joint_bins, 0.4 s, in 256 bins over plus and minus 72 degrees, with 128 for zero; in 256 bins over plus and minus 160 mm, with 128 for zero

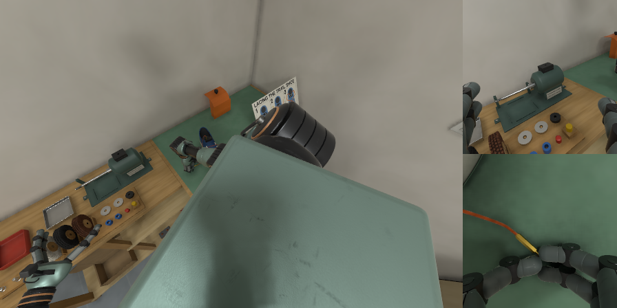R joints 26 10 43 6 -70 -108, 507 -352 802, -4 -6 -100, -20 98 -5, 0, tips 0 -7 130, 12 7 131, -12 4 132. L joints 5 12 87 86 -53 -1, 589 134 1075, 62 -76 -19, -78 -59 -20, 126, tips 0 75 145, 12 -74 147, -12 -74 147. Torso joints 901. Base. Head -62 57. Camera 86 -62 1649, 25 -48 -84, -89 -46 0

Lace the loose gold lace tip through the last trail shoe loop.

128 128 128 128 128 128 25 128 123 128 128 132 128 128 134 127 128 128 128 128 128 128 255 128 128 128 128 128 128 128 128 128 128 128 128 128 128 128
